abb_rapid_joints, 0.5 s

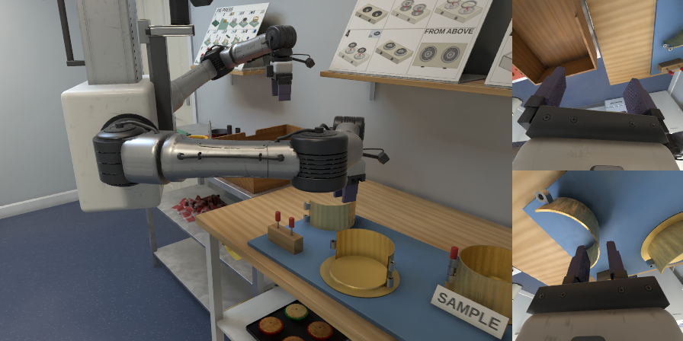R joints 92 25 -95 91 -88 85 -128, 555 -79 115, 0 1 -100, 23 -97 -1, 30. L joints 117 52 -91 109 -68 104 -121, 452 258 333, 0 0 -100, 0 -100 0, 94. Torso joints 376. Base. Camera 192 -1015 531, 13 93 -33, 99 -14 -2
T_ROB_R: MoveAbsJ [91.7,24.7,-95.0,90.6,-88.4,85.5,-127.5], vmax, fine, tool0;
T_ROB_R: g_MoveTo 30.2;
T_ROB_L: MoveAbsJ [116.7,52.4,-90.8,108.8,-67.6,103.7,-120.9], vmax, fine, tool0;
T_ROB_L: g_MoveTo 94.0;
Set_torso [376.1];
Set_base [0.0,0.0,0.0];

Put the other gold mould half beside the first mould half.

T_ROB_R: MoveAbsJ [89.2,24.4,-96.2,90.0,-90.6,83.4,-127.6], vmax, fine, tool0;
T_ROB_R: g_MoveTo 20.2;
